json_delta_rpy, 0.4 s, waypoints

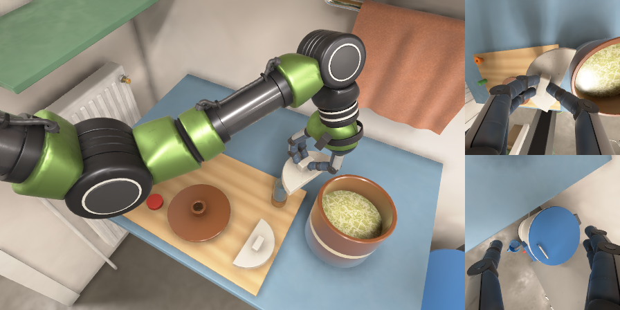R 667 -324 98, 42 25 -87, 91 -13 40, 126, tips 0 -75 146, 12 74 147, -12 74 147. L 636 69 213, -3 24 -97, 14 -96 -24, 10, tips 0 13 144, 12 -11 146, -12 -16 146. Camera 294 -114 696, 38 48 -79, 77 -64 -2

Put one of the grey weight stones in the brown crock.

{"right": {"position": {"x": 0.0, "y": -0.5, "z": -0.3}, "thumb": {"thumb_x": 0.0, "thumb_y": 0.1, "thumb_z": 0.0}, "index": {"index_x": 0.0, "index_y": -0.1, "index_z": 0.0}, "middle": {"middle_x": 0.0, "middle_y": -0.1, "middle_z": 0.0}}, "left": {"position": {"x": 25.9, "y": -112.4, "z": 3.4}, "rotation": {"roll": -0.2, "pitch": -0.4, "yaw": 24.0}, "grip": 0.00, "thumb": {"thumb_x": 0.0, "thumb_y": -29.0, "thumb_z": -17.0}, "index": {"index_x": 0.0, "index_y": 26.0, "index_z": -14.0}, "middle": {"middle_x": 0.0, "middle_y": 23.7, "middle_z": -10.9}}}
